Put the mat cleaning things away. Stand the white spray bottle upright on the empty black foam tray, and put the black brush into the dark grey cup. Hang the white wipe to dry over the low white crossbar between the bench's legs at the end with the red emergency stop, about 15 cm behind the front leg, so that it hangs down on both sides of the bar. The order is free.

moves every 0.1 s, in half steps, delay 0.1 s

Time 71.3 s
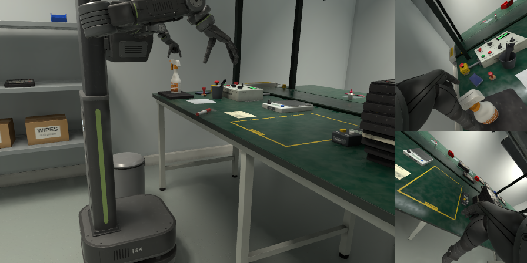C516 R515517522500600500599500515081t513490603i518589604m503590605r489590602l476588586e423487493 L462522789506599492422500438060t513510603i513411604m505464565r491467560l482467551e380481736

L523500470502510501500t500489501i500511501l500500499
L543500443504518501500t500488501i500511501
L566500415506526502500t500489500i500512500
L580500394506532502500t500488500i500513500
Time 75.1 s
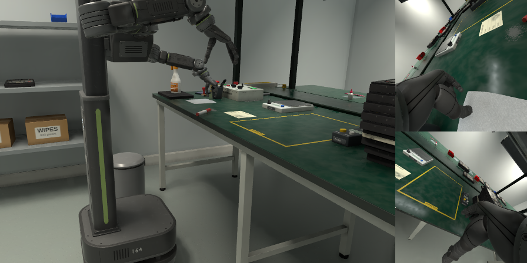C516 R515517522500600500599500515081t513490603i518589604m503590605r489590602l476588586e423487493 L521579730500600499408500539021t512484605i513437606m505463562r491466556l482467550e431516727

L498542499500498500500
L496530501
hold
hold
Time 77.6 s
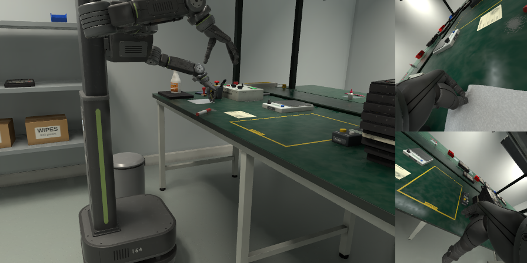C516 R515517521500600501599500515081t513490603i518589604m503590605r489590602l476588586e423487493 L521585729500600499408501538000t513464605i513451606m505463562r491466556l482467550e433519724

Lt500495500i501503499
Lt500494497i501509497m500500499r500500499
Lt501489495i502515495m500500497r500500497l500500498
Lt502484493i504520493l501500498
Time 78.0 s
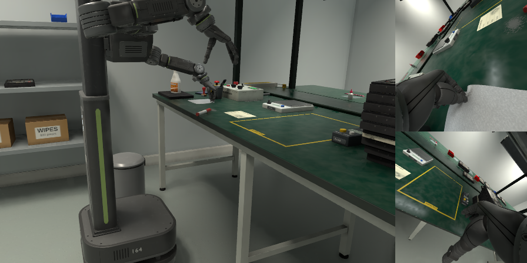C516 R515517521500600501599500515081t513490603i518589604m503590605r489590602l476588586e423487493 L521585729500600499408501538000t513461605i513452606m505463562r491466555l482467550e433519724

Lm500500497
Lt502486495m500500497r500500498l501499498
Lr500500498
Lm500500497r500500498l500500498
Lr500500498l500500498
Lm500500497r500500498
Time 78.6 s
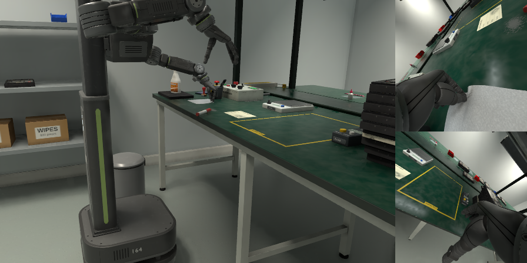C516 R515517521500600501599500515081t513490603i518589604m503590605r489590602l476588586e423487493 L521585729500600499408501538000t512460604i513454606m505463557r492466551l482466546e433519724

Lr500500498l500500498
Lm500500498r500499498
L490496505m500499498r500499498l500499498
L480474510
L469448515r500499499
L462422516
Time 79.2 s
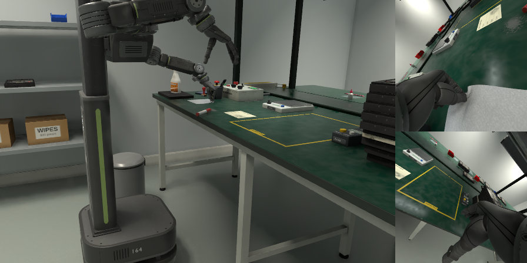C516 R515517522500600500599500515081t513490603i518589604m503590605r489590602l476588586e423487493 L521585730500600500408500538000t512461604i513454606m505462554r492465548l482465543e432519725

L454406518r500499499
L449398518
L443392522
L438388525t503489495i503515494e432438537
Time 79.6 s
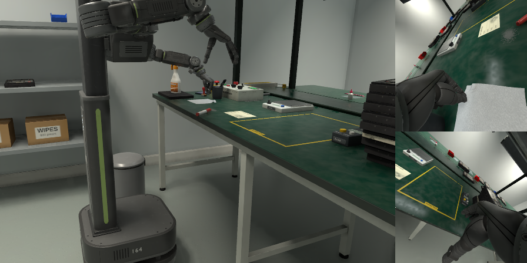C516 R515517522500600500599500515081t513490603i518589604m503590605r489590602l476588586e423487493 L514572732500600500408500538000t512461605i513454606m505462553r492464547l482465543e423513731

L433384527
L429380528500496500500
L429378528500488500500t501496497i499508497m500500499r499499499l500499499
L429374528499476502500t500499498i497504498m500500501r500500501l500500501
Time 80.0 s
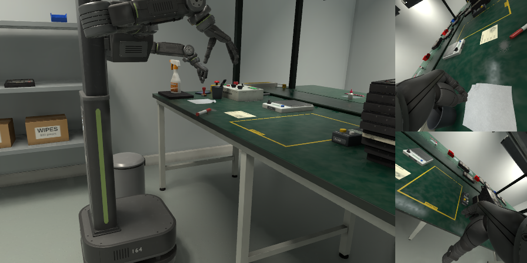C516 R515517522500600500599500515081t513490603i518589604m503590605r489590602l476588586e423487493 L505555736500600500407500538000t513461604i518455606m505462553r492464547l482465543e412504736

L436382526497470501500m500501502r500501502
L444402521497468501500m500501503r500501503l501501503
L461430516498474499500m500501503l501501502
L476460508i501504499r500500502
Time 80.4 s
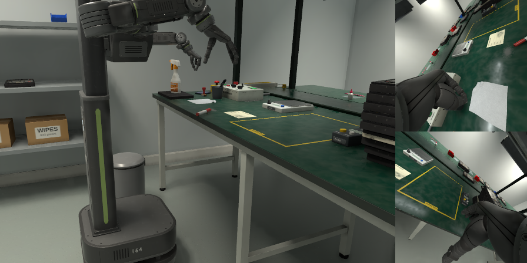C516 R515517522500600500599500515081t513490603i518589604m503590605r489590602l476588586e423487493 L495537741500600500403500525000t512463603i514455605m505463555r492465549l482465544e400494739

L488480504
Ll500500501
hold
hold
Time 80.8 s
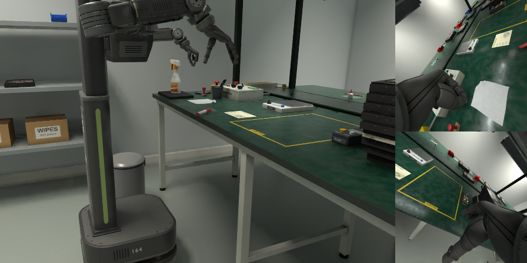C516 R515517522500600500599500515081t513490603i518589604m503590605r489590602l476588586e423487493 L492532742500600500402500518000t512463603i515455606m505463557r492465551l482466546e396492739

L511518493500504500500t500497499m500500501
L523538489500506500500t500504500i499497500m500500502r500501501l500501501
L540564482500510500500t500518501i499485501m500500504r500500502l500500501
L550580479500512500500t500525500i498477500m500500505r500500502l500500501
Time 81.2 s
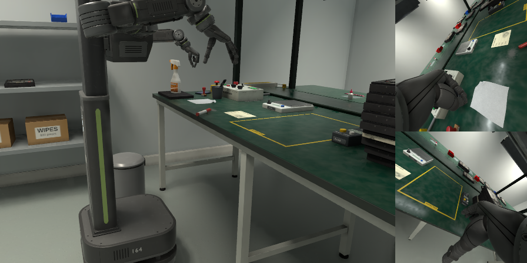C516 R515517522500600500599500515081t513490603i518589604m503590605r489590602l476588586e423487493 L494535741500600499402500520000t512465603i515454606m505463558r492465551l482466547e398493739

L557590476500514500500t501522500i499480500r500500502l500500501
L558594474500514500500i499489499l500500501
L559594472502514501500r500500502l500500501e567544485
L559594472503514499500t500501500l500500501
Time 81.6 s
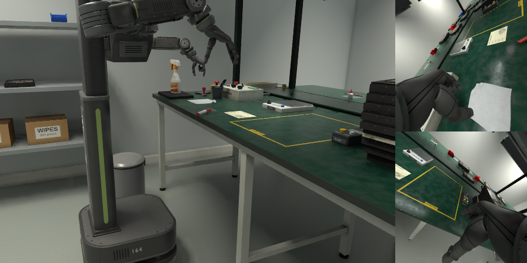C516 R515517522500600500599500515081t513490603i518589604m503590605r489590602l476588586e423487493 L503549738499600499404500527029t513489604i513432606m505463562r492465553l482466548e407500738

L559594472503514499500r500500501
L556594473501514498500t500499501i500501500r500501501
L551590476500512500500l501500501
L546588478500510500500l501501501
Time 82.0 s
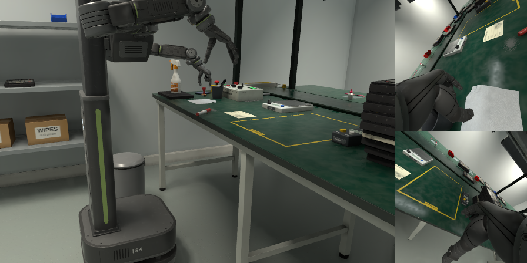C516 R515517522500600500599500515081t513490603i518589604m503590605r489590602l476588586e423487493 L512564733500600499406500535029t513489604i513432606m505463562r492466555l481466549e418507734

L536582483l501501501
L528576487
L519570490
L513564492
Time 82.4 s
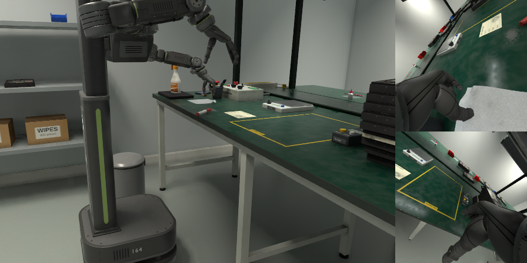C516 R515517522500600500599500515081t513490603i518589604m503590605r489590602l476588586e423487493 L518576731499600499407500538028t513489605i513432606m505463562r492466556l482467550e427514729

L508556496
L503548497501500498500
L500532500
L498518499
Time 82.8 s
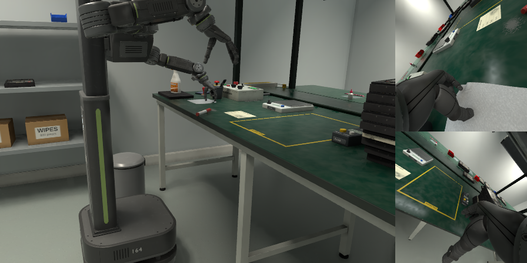C516 R515517522500600500599500515081t513490603i518589604m503590605r489590602l476588586e423487493 L520585730499600499407500538028t513489605i513432606m505463562r492466556l482467550e431519725

hold
Lt500495500i500505500
hold
Li500505500
Li500505500
hold
Li500502500
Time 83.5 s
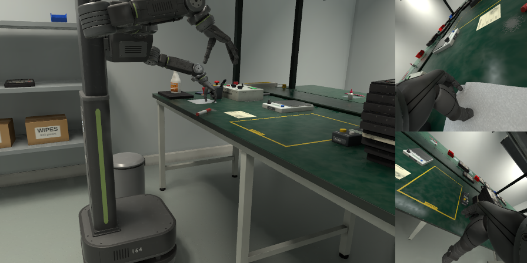C516 R514517521500600501599500515081t513490603i518589604m503590605r489590602l476588586e423487493 L520586730500600500407500538027t512488605i512433606m505463562r492466556l482467550e431520725

Li500501500
hold
Lt500495500i500501500
Lt501495499i501505499
Lt501490499i501511499m500500498r500500498l500500499
Lt501484497i501516497m500500497l500500498
Lt501483497i501515497r500500497
Lt501484497i501512497m500500497l501500498
Lt501487498i501507499m500500497r500500498l501500498
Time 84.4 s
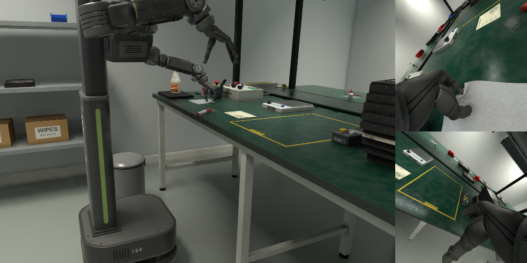C516 R514517521500600501599500515081t513490603i518589604m503590605r489590602l476588586e423487493 L519586730500600500407500538013t512481603i514446603m505463560r492466553l482467548e431520725

Lt501490498r500500498
Lt501492499i500504500m500500497r500500498l500500498
Lt501493499i500505499r500500498l500500498
Lt501494499m500500498r500500498
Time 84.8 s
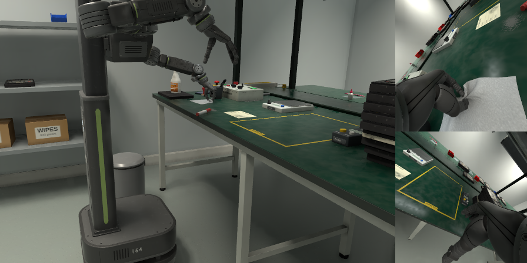C516 R515517522500600500599500515081t513490603i518589604m503590605r489590602l476588586e423487493 L519586730500600500407500538000t513469601i514453602m505463556r492466551l483467546e431520725

Lt501494499i501505499m500499498r500500498l500499498
Lt501494499i501505499
Lt501493498r500499499
Li501507498m500499499l500499499
L498504499t501492498r499499499
L498498499r499499499
L496490501t501491497i501507497l500499500
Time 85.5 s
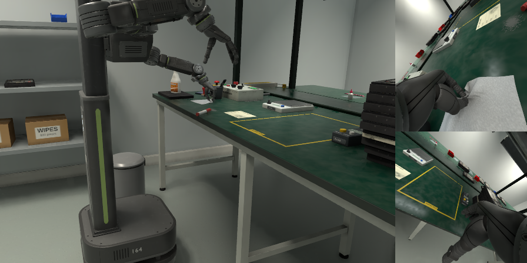C516 R515517522500600500599500515081t513490603i518589604m503590605r489590602l476588586e423487493 L520586730500600500407500538000t513467602i514455603m505462553r492466548l482466543e431520725

L490474503i501508497r500499499
L480452508r500499499
L468430512t501491497
L458414517e447452541
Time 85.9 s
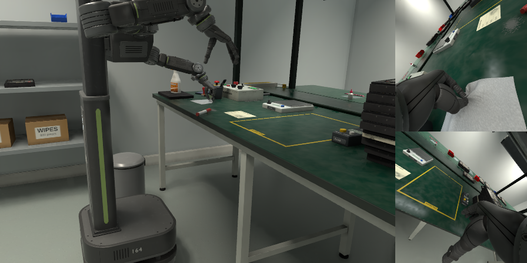C516 R515517522500600500599500515081t513490603i518589604m503590605r489590602l476588586e423487493 L519583731500600500407500538000t513467603i514455603m505462553r492465547l482465543e429518726

L450404521
L443398522t501490497i502509497
L438392525
L434386525
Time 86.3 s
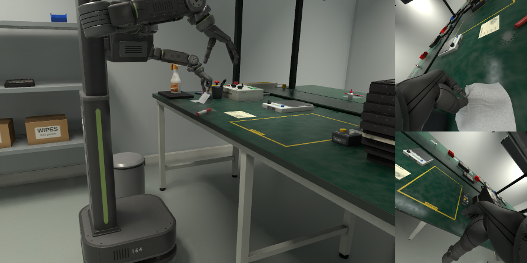C516 R515517522500600500599500515081t513490603i518589604m503590605r489590602l476588586e423487493 L512570733500600500407500538000t513467603i514455604m505462553r491464547l482465543e420511732

L429382526499498502500t500489496i501510496
L427380527499492502500i501511496
L429376528499482502500
L431378529498472499500
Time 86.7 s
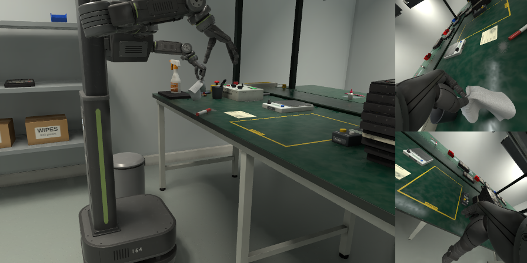C516 R515517522500600500599500515081t513490603i518589604m503590605r489590602l476588586e423487493 L502552738500600500407500537000t514467603i515455604m505462553r491464547l482465543e408502737

L441394524498468499500t500488495
L454416518500472500500i501511495
L471448511500480500500
L483472505
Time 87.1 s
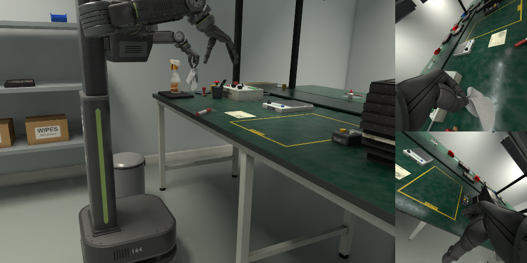C516 R515517522500600500599500515081t513490603i518589604m503590605r489590602l476588586e423487493 L493536742500600500403500523000t513467604i514455604m505462553r491464547l482465543e397493739

L493490502
hold
hold
hold
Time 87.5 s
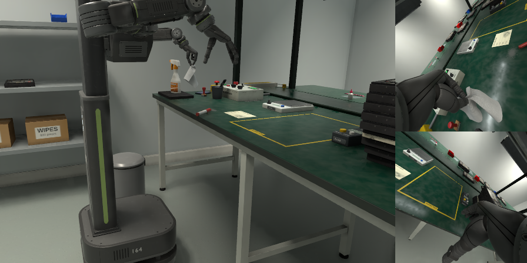C516 R515517522500600500599500515081t513490603i518589604m503590605r489590602l476588586e423487493 L491532742500600500402500518000t513467603i514456604m505462553r491464547l482465543e395491739

hold
hold
hold
hold
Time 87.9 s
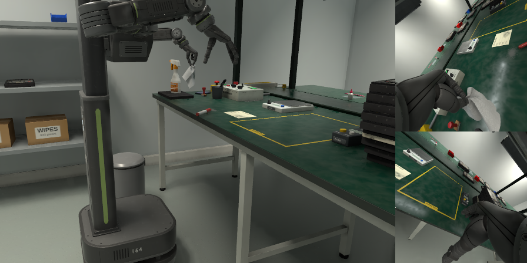C516 R515517522500600500599500515081t513490603i518589604m503590605r489590602l476588586e423487493 L491532742500600500402500518000t513467603i514456604m505462553r491464547l482465543e395491739

hold
hold
hold
hold
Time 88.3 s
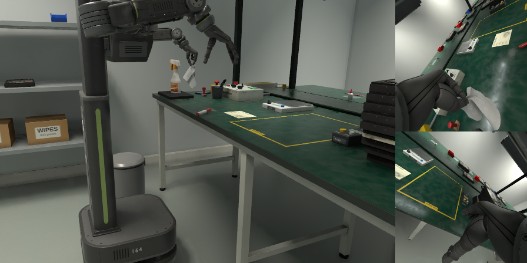C516 R515517522500600500599500515081t513490603i518589604m503590605r489590602l476588586e423487493 L491532742500600500402500518000t513467603i514456604m505462553r491464547l482465543e395491739

hold
hold
hold
hold
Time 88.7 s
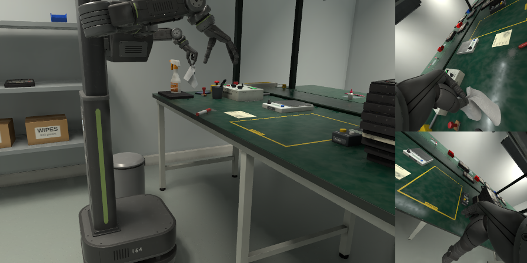C516 R515517522500600500599500515081t513490603i518589604m503590605r489590602l476588586e423487493 L491532742500600500402500518000t513467603i514456604m505462553r491464547l482465543e395491739

hold
hold
hold
hold
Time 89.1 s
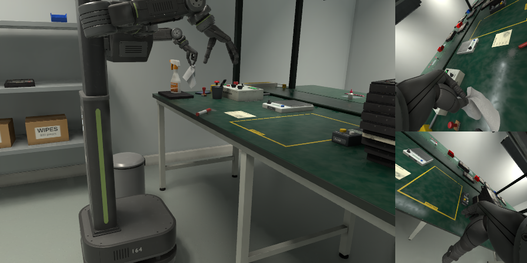C516 R515517522500600500599500515081t513490603i518589604m503590605r489590602l476588586e423487493 L491532742500600500402500518000t513467603i514456604m505462553r491464547l482465543e395491739

hold
L489494500500492500500
L478486503500480500500
L462478506500468500500
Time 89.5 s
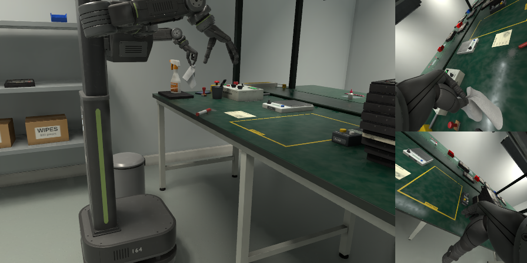C516 R515517522500600500599500515081t513490603i518589604m503590605r489590602l476588586e423487493 L491532742500600500402500517000t513467603i514456604m505462553r491464547l482465543e395491739

L451472506500456500500
L444468508500450500500
L442466509500448500500
L442466509500448500500
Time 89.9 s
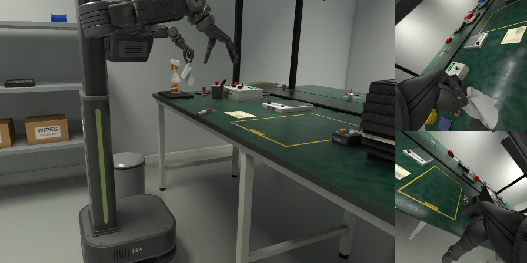C516 R515517522500600500599500515081t513490603i518589604m503590605r489590602l476588586e423487493 L485529743500600500400500498000t513467603i514456604m505462553r491464547l482465543e387487738

L441466511500446500500
L438466512499446502500
L431466514499446502500
L421464521500446500500
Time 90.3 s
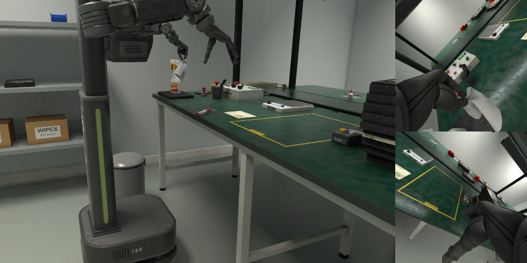C516 R515517522500600500599500515081t513490603i518589604m503590605r489590602l476588586e423487493 L476524745500600500405500470000t512467603i514456604m505462553r491464547l482465543e378480735

L408462527500446500500e429456462
L391460538500450500500
L378462546500454500500
L366464555499462502500
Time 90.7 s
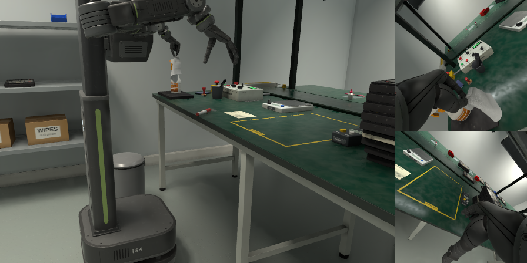C516 R515517522500600500599500515081t513490603i518589604m503590605r489590602l476588586e423487493 L463518749500600500417500444000t512467603i514456604m505462553r491464547l482465543e368473730

L364468562500470500500
L362472566499480502500
L363474570500488500500e429474424
L363476570500492500500e438486429
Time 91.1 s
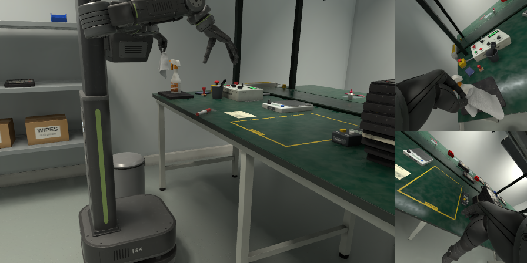C516 R514516522500600500599500515081t513490603i518589604m503590605r489590602l476588586e423487493 L442513758500600500428500430000t512467603i514456604m505462553r491464547l482465543e354465718

L365478569500494500500e447498439
L383482561
L407484548499496502500
L441490530
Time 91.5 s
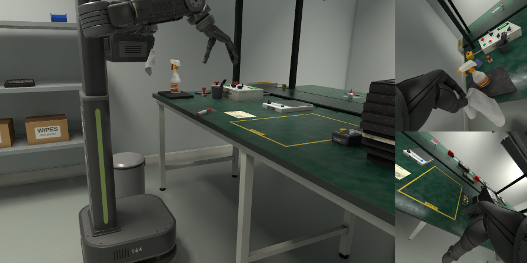C516 R514516522500600500599500515081t513490603i518589604m503590605r489590602l476588586e423487493 L422510769501600499431500428000t512467603i514456604m505462553r491464547l482465543e345464708

hold
hold
hold
hold
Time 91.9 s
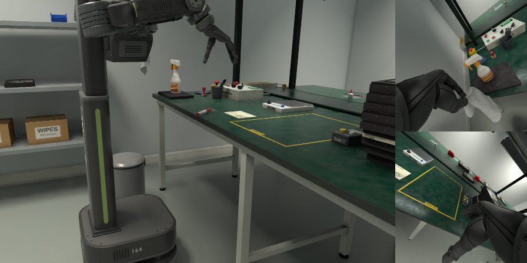C516 R514516522500600500599500515081t513490603i518589604m503590605r489590602l476588586e423487493 L414508772500600499432499427000t512467603i514456604m505462553r491464547l482465543e343464706

hold
hold
L502500501
L504500501
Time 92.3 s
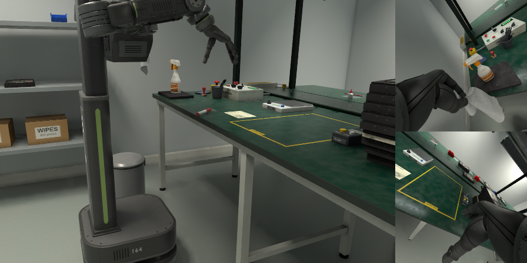C516 R514516522500600500599500515081t513490603i518589604m503590605r489590602l476588586e423487493 L414508773500600499432499427000t512467603i514456604m505462553r491464547l482465543e343464706

hold
hold
hold
hold
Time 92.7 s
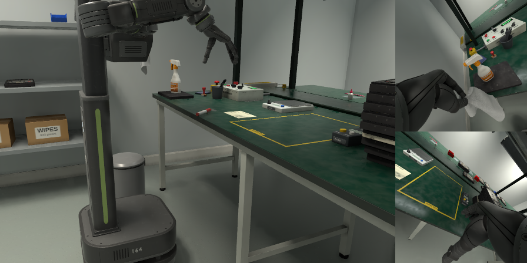C516 R514516522500600500599500515081t513490603i518589604m503590605r489590602l476588586e423487493 L414509773500600499432499427000t512467603i514456604m505462553r491464547l482465543e343464706

L501500498
hold
R500504500 L501504498
R500512500e500512500 L500510500e498512499
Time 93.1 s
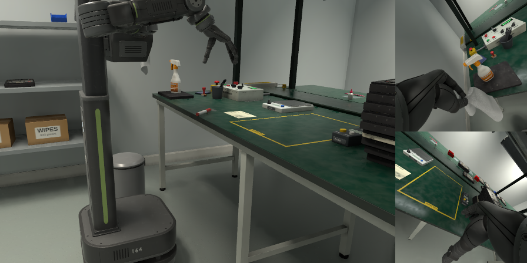C516 R514516522500600500599500515081t513490603i518589604m503590605r489590602l476588586e423487493 L414509773500600499432499427000t512467603i514456604m505462553r491464547l482465543e343464706

R500522500e500522500 L502520501e500522500
R502532501e502534501 L502530501e500534500
R502540501e502544501 L502542501e500542500
R503550499e500548500 L500550500e499548497
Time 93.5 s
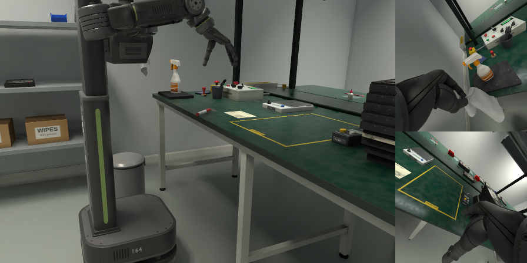C516 R514519522500600500599500515081t513490603i518589604m503590605r489590602l476588586e423490493 L414511773500600499432499427000t512467603i514456604m505462553r491464547l482465543e343466706

R501560498e498554499 L501560498e499554497
R501570498e497560501 L501570498e499560497
R500570500e497564501 L501570498e498564499
R500562500e500560500 L500562500e500560500
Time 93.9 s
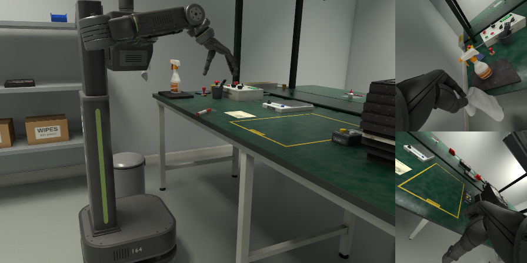C516 R514528522500600500599500515081t513490603i518589604m503590605r489590602l476588586e423497493 L415520773500600499432499427000t512467603i514456604m505462553r491464547l482465543e343474706

R500560500e500560500 L500560500e500560500
R500562500e500560500 L500562500e500560500
R500562500e500560500 L500560500e500560500
R500560500e500560500 L502560501e500560500
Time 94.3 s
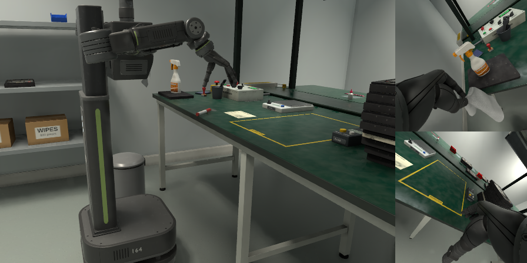C516 R514538522500600500599500515081t513490603i518589604m503590605r489590602l476588586e423507493 L414530773500600499432499427000t512467603i514456604m505462553r491464547l482465543e343484706

R500560500e500560500 L502560501e500562500
R503562499e500562500 L502562501e500564500
R503564499e500564500 L500562500e498564499
R503558499e500560500 L500556500e498558499
